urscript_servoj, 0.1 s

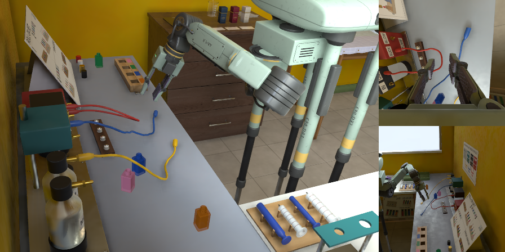R joints -61 108 61 137 77 81 22, 583 -118 137, 37 -20 -91, -88 22 -41, 33. Torso joints 562. Base. Camera 985 868 674, -42 -74 -53, -89 44 9
servoj([-1.0648, 1.8815, 1.0571, 2.3957, 1.3423, 1.4117, 0.3880])
rq_move(185)
set_torso([0.562])
set_base([0.000, 0.000, 0.0000])

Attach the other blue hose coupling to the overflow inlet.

servoj([-0.9759, 1.8089, 1.1241, 2.3701, 1.2437, 1.4314, 0.5985])
set_base([0.000, 0.000, -0.0001])
